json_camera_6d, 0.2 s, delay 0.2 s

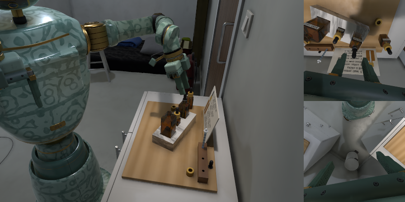R -314 24 473, 0 83 56, 76 -37 54, 110. L 124 -48 820, 34 86 38, 43 -50 75, 40. Base. Camera 600, 0 -83 -56
{"right": {"position": [-0.314, 0.024, 0.473], "rotation": [-0.655, -0.426, 0.623, 0.755, -0.367, 0.543], "gripper": 0.110}, "left": {"position": [0.124, -0.048, 0.820], "rotation": [-0.838, 0.087, 0.539, 0.430, -0.504, 0.749], "gripper": 0.040}, "base": [0.000, 0.000, 0.000]}

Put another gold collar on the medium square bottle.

{"right": {"position": [-0.314, 0.024, 0.473], "rotation": [-0.655, -0.426, 0.624, 0.755, -0.367, 0.543], "gripper": 0.110}, "left": {"position": [0.110, -0.062, 0.878], "rotation": [-0.885, -0.058, 0.463, 0.426, -0.505, 0.750], "gripper": 0.040}, "base": [0.000, 0.000, 0.000]}
